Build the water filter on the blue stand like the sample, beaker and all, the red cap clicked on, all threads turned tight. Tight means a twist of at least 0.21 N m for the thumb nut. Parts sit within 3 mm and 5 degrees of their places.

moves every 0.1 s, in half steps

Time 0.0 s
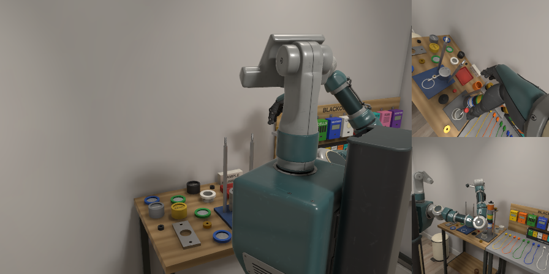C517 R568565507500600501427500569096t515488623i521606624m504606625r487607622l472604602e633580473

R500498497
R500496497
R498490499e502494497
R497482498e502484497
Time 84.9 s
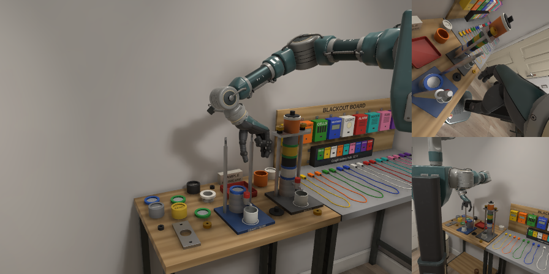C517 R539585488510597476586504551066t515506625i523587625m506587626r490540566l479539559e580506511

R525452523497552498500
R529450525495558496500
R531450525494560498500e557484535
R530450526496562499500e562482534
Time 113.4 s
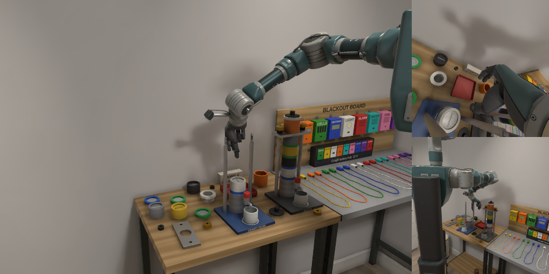C517 R524594525509600497490504599067t514506624i524588625m506588625r490541566l478539559e594506520

R543502595498556509500
R544512596500554510500
R542524586500554510500
R538530578501552511500
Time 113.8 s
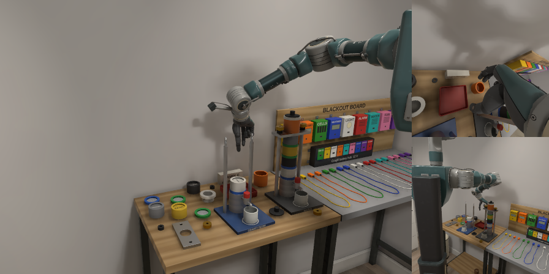C517 R532596545500600493528507596067t514506624i524588625m506588625r490541566l479539560e600509522

R532532563503544510500
R526530551502534507500
R520524533503520502500
R514518518
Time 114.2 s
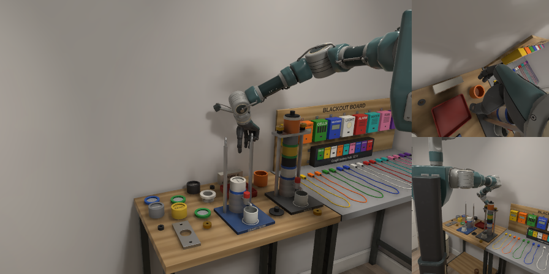C517 R537603557494600494551508586067t514506624i524588625m506588625r490541566l479539560e600514522

R508510506
hold
R501498498500500500500
hold
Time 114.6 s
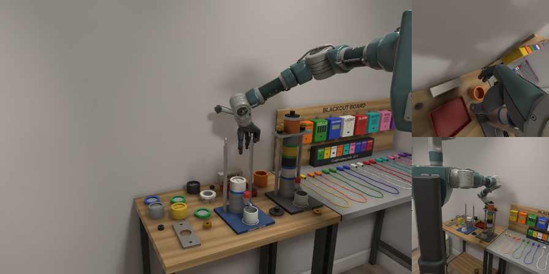C517 R538604558494600494551508585067t514506624i524588625m506588625r490541566l479539560e600515522

hold
B502502503
R501498496 B509509512
B519520524
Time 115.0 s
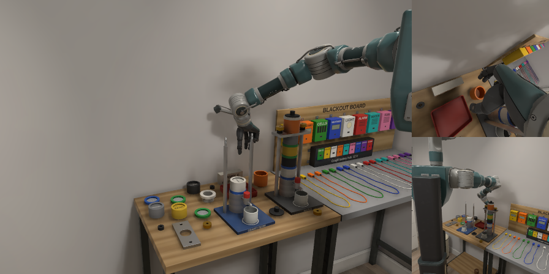C517 R536604557494600494551508586067t514506624i524588625m506588625r490541566l479539560e597515521

B529532537
B536541548
B541547555
B543550558
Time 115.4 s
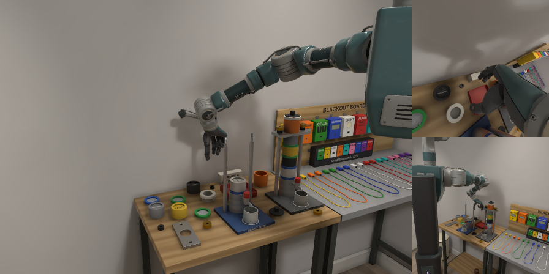C517 R497604539495600494539508592067t514506624i524588625m506588625r490541566l479539560e563515511

B542549557
B539546553
B534539546
B527531537
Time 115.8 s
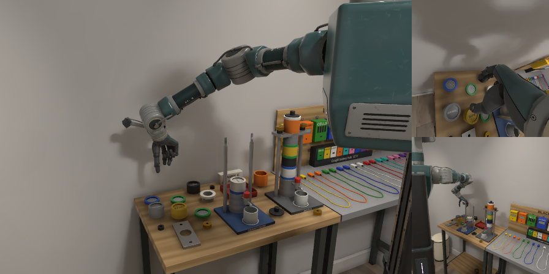C517 R454604510496600493525508596067t514506624i524588625m506588625r490541566l479539560e524515494

B518520525
B508509511
hold
hold
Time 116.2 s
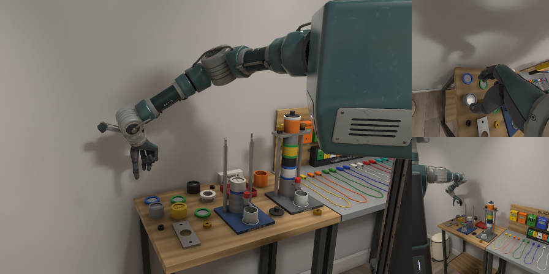C517 R442604501496600493521508597067t514506624i524588625m506588625r490541566l479539560e514515488

hold
hold
hold
hold
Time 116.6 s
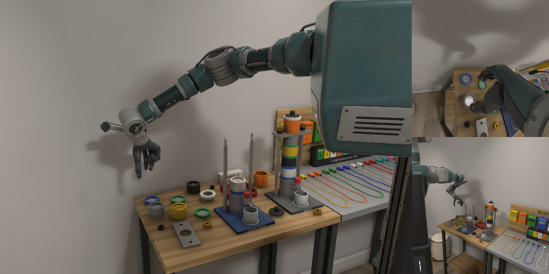C517 R443604501496600493521508597067t514506624i524588625m506588625r490541566l479539560e513515487

hold
hold
hold
hold
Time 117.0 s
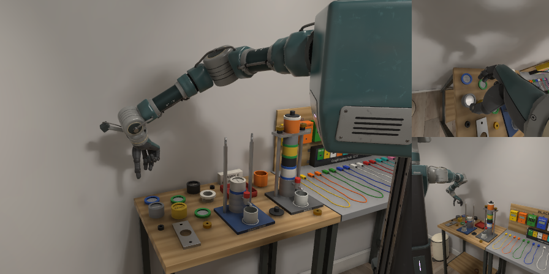C517 R443604501496600493521508597067t514506624i524588625m506588625r490541566l479539560e513515487

R504494514t501497500i500503500m500503500
R509492530
R514494544500498500500
R514500544500494500500t500499500
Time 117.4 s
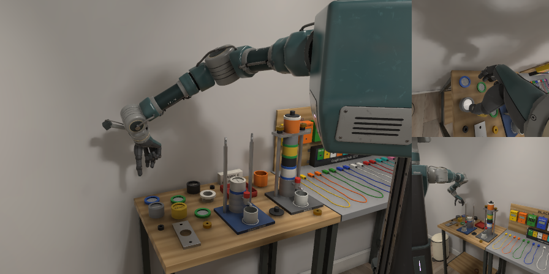C517 R444603507496600493521508598072t515503624i524590625m506590625r490541566l479539560e515515489

R511504534501486498500
R507506523502478497500
R504508514501466496500
R505510509502456494500
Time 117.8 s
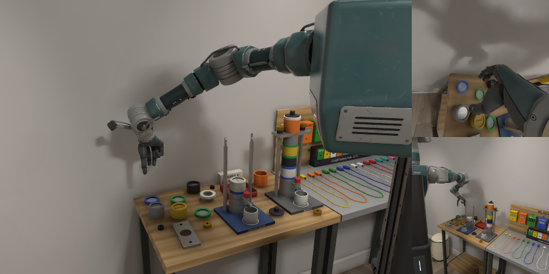C517 R445605513499600493506507600073t515503624i524591625m506591625r490541566l479539560e518515491

R507512511503448492500
R507512508503444492500
R505514507505442494500
R505514504505442494500
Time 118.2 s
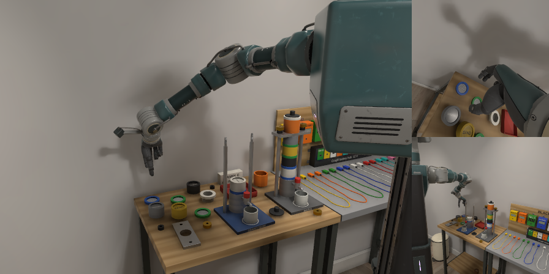C517 R446608515506600497469504595073t515503624i524591625m506591625r490541566l479539560e523514495

R506518505505442494500
R506520505507442495500
R507526508505444497500
R504532508507446498500
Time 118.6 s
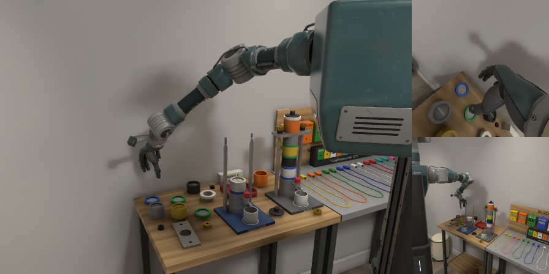C517 R447612517509599505434502575073t515503624i524591625m506591625r490541566l479539560e528515497

R503542510507450498500
R501552511507454498500e502536494
R499554512504462498500e494540488
R497556510503472500500e486544482
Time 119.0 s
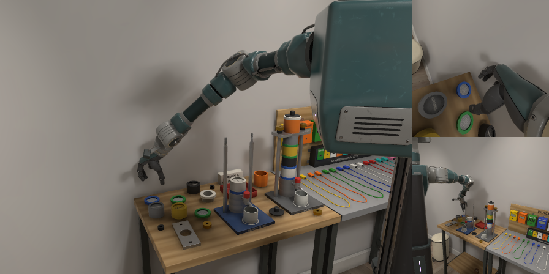C517 R447622520508599513413500550073t515503624i524591625m506591625r490541566l479539560e528520497

R491558508502484501500
R488562506502494501500
R490552503
R496536499
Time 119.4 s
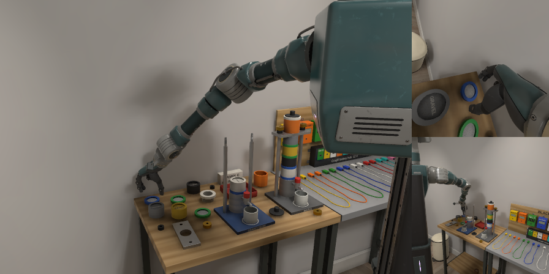C517 R445634522507599514410500544073t515503624i524591625m506591625r490541566l479539560e523530490

R500516497
hold
hold
R505498497
hold
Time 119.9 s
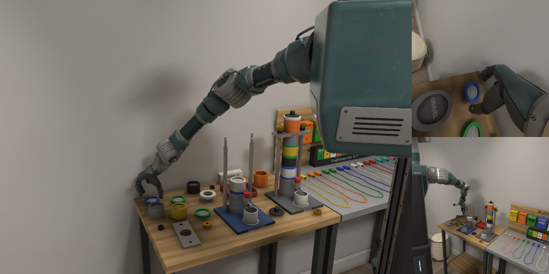C517 R444637522506599514410500544073t515503624i524591625m506591625r490541566l479539560e522532489

hold
R504508495
R505520494
R503528492
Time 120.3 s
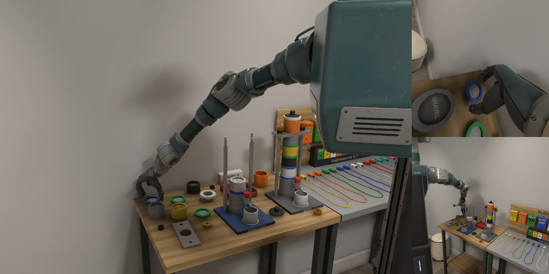C517 R445640522507599514410500544073t515503624i524591625m506591625r490541566l479539560e521534487

R502522494e498534480
R504512495e503524487
hold
hold
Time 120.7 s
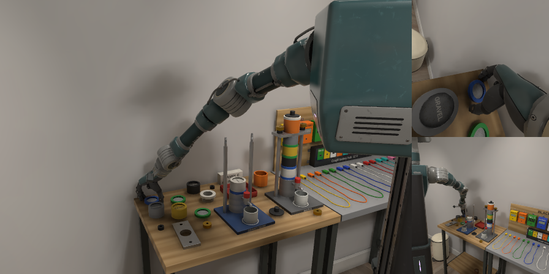C517 R444642522506599514410499544073t515503624i524591625m506591625r490541566l479539560e521538485

R504498495
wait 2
Rt500505500i500494500m500495500
hold
Rt500505500m500495500
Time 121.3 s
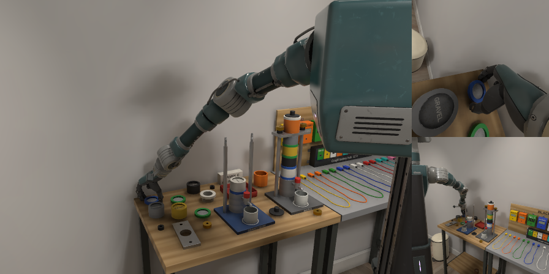C517 R444642522506599514410499544065t515507624i524587625m506586625r490541566l479539560e521539485

R505498494t500505500i500494500m500495500
Rt500505500i500494500m500495500
Ri500494500m500495500
R507498495500500500500t500504500i500495500m500495500
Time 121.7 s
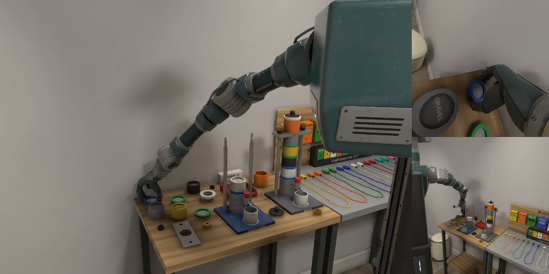C517 R444642522506599514410499544056t515511624i524582625m506581625r490541566l479539560e521539485

Rt500504500i500495500m500495500
Rt500499500i500495500m500501500
Ri500499500m500501500
Rt500509499i500497500m500495499r500500499l500500499
Rt501519498i499493500m500490498r500500497l500500497
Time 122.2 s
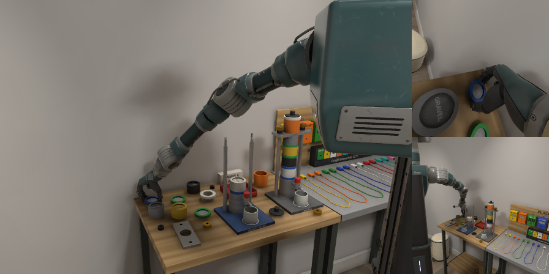C517 R444642522506599514410499544055t515511624i524581625m506580625r490541566l479539560e521539485

Rt501525496i499489499m500488497
Ri499488499m500488497r500500497l501500497
R504494495t501523496i499486498m500486497r500500497l501501497
R507484495r500500497
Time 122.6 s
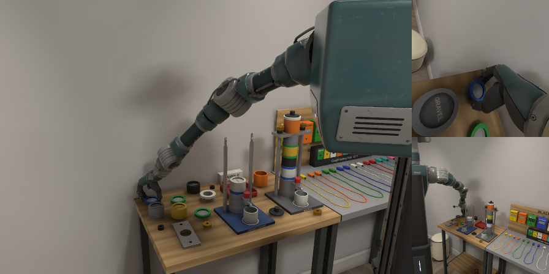C517 R444642522506599514410499544051t515514624i524580625m506579625r490540562l479539556e521538485

R511466493i499487498m500487497r500500497l500500498
R519444489t501524496r500500497l500500498
R527430485
R532422482r500501497l500501498
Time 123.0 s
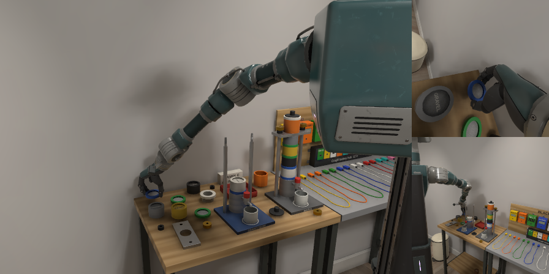C517 R447633521506599514410499544051t515513624i524579625m506579625r490540559l479540553e528530493

R534426483500504500500
R534436486498508499500
R543438493498518499500r499501499l500501499
R560430499500528500500
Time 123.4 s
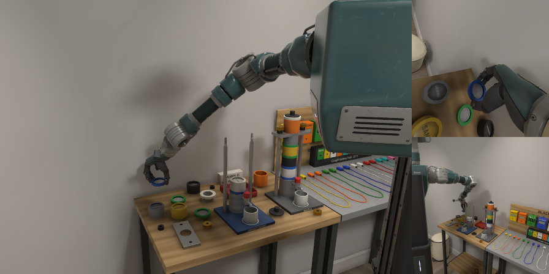C517 R454619519507599514413499549051t515513624i524579625m506579625r490541557l479541552e538520501

R582424503500534500500
R602426504500532500500t502524496r500501499
R613434505498530499500
R619442504500526497500
